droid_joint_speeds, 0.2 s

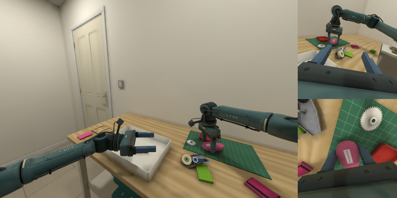R joints 111 47 -114 68 -80 90 -67, 552 -392 38, -1 -11 -99, 100 -8 0, 59. L joints 81 30 -86 86 -6 40 -91, 490 -74 134, -10 -99 1, -99 10 1, 85. Torso joints 265. Base. Camera 122 -13 389, 97 -13 -19, -13 -99 0

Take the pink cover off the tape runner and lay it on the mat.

[-0.13, 0.02, -0.01, 0.00, -0.04, -0.14, -0.01, 0.55, 0.00, -0.01, 0.00, 0.00, 0.00, 0.00, 0.00, 0.23, 0.000, 0.000, 0.000, 0.00]
